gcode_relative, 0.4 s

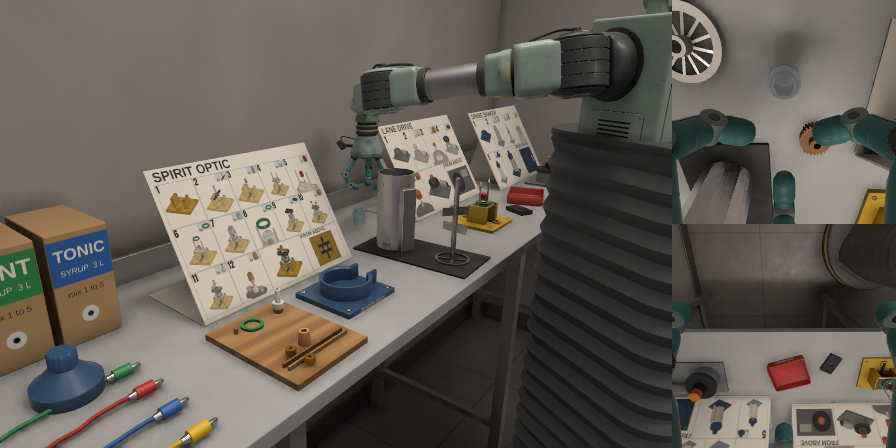R 394 -381 371, 0 0 -100, 0 100 0, 142, tips 0 -82 147, 71 41 147, -71 41 147. L 579 383 111, -1 0 -100, 88 -47 -1, 46, tips 0 31 133, 27 -16 133, -27 -15 133. Base. Camera -671 910 458, 90 -31 -32, -33 -94 -1

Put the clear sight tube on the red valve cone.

T1 G91 G1 X0.4 Y-0.5 Z-0.3
T2 G91 G1 X13.7 Y10.5 Z-42.6
